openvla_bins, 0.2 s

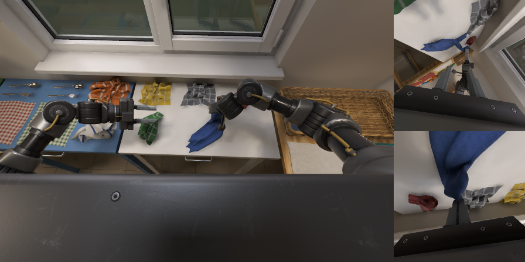R 98 -115 765, -9 -13 99, -99 13 -7, 4. L -177 -65 640, 89 -1 46, 16 -93 -33, 38. Base. Head 0 64. Camera 1539, 0 -43 -90

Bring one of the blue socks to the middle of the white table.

133 126 153 113 137 142 10 128 128 128 128 128 128 89 128 128 128 128 128
